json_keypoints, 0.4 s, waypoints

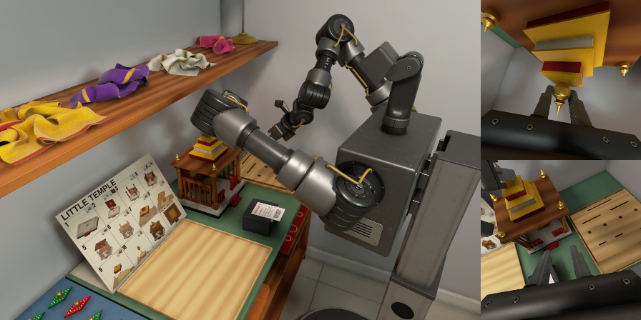R 487 -95 309, 64 -4 -77, -6 -100 0, 34. L 720 -3 320, 77 -28 -57, 33 94 0, 29. Base. Camera -89 866 884, 51 -69 -51, -80 -60 0
{"right": {"points": [410.2, -90.5, 401.6, 488.6, -67.8, 309.6, 485.4, -121.6, 309.4]}, "left": {"points": [627.5, 30.4, 388.5, 728.2, 20.4, 319.5, 711.8, -25.8, 319.7]}, "base": [0.0, 0.0, 0.000]}

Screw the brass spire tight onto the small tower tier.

{"right": {"points": [410.6, -90.6, 401.5, 489.0, -68.0, 309.4, 485.8, -121.8, 309.3]}, "left": {"points": [644.2, 60.0, 387.3, 733.8, 14.6, 318.3, 706.7, -18.9, 318.5]}, "base": [0.0, 0.0, 0.001]}
